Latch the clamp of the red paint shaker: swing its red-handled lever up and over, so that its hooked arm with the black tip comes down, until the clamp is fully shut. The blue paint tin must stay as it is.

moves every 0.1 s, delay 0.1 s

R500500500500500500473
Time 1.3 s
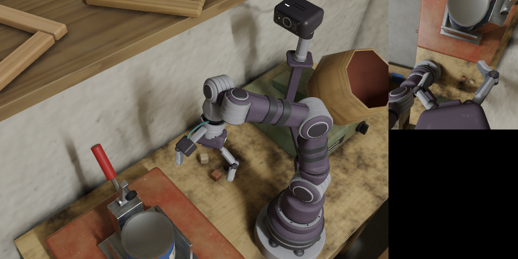C549 R505658360489598481406496533092e550624364

R496498500501497503500
R490496500503492507500
R480491500508483515500
R470486501512474523500
R462480501517466528500
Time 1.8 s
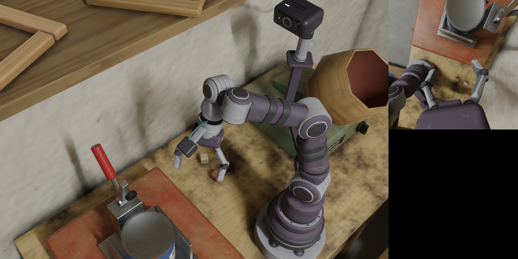C549 R500656360479597485403482518066e549625364

R457476501521462529500
R455474501524461528500
R453473500526461527500
R452473500528461525500
R450474500530461523500
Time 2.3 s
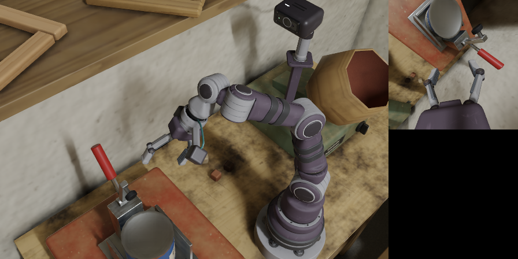C549 R482647361449586494423452459065e546625364

R451479499531463521500
R453486499530466518500
R461494499526473513500
R471500500520480509500
R482503500512488505500
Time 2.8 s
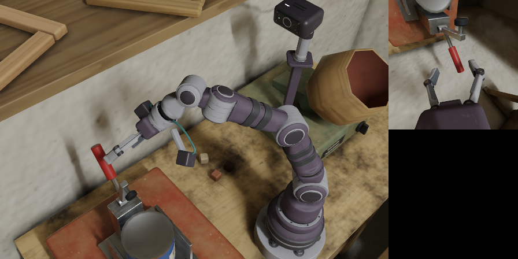C549 R465642360432574498461462416065e539628362

R491503500506494503500
hold
hold
hold
R499501500500500500460
R494507500500500500460
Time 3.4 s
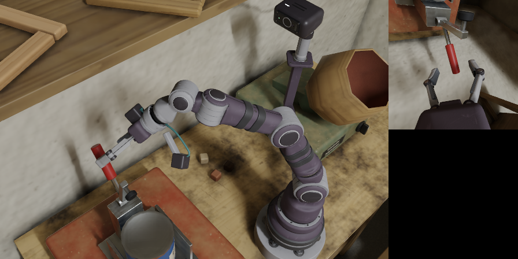C549 R463643360431572498467466412065e538628363

R488513499500499500460
R484517499500499500460
R484516499500499500460
R487513500500500500465
R492508500
